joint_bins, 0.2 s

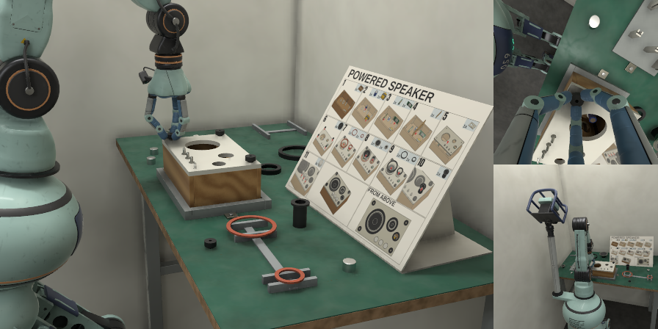R joints -9 -5 139 -1 36 12, 263 46 112, 0 2 -100, 100 -5 0, 15, tips 0 -15 146, 16 8 146, -12 7 145. Torso joints 209. Base. Camera -30 -1246 481, 33 89 -32, 94 -34 0

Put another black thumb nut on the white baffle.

127 127 130 127 126 220 0 128 128 128 127 129 128 128 128 128 128 128 128 128
